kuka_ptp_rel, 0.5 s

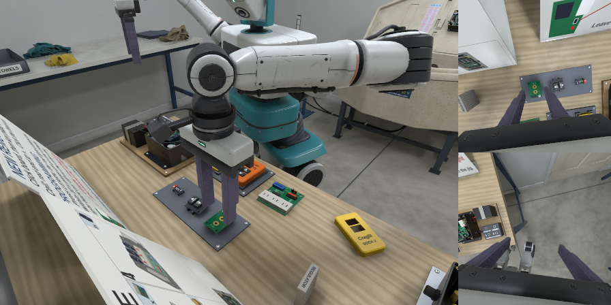R joints 141 28 -113 81 -47 100 -132, 440 -159 1103, 0 0 -100, 0 -100 0, 128. L joints -15 113 21 96 -68 92 -146, 396 470 952, 0 0 -100, 34 -94 0, 50. Torso joints 254. Base. Camera 517 820 1319, -32 -77 -55, -92 40 -2

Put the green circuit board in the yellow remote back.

R: PTP_REL {A1 -0.03, A2 -0.07, A3 0.01, A4 -0.07, A5 0.00, A6 0.02, A7 0.00}
L: PTP_REL {A1 -0.57, A2 -0.53, A3 -0.55, A4 0.22, A5 -0.61, A6 -0.97, A7 0.57}
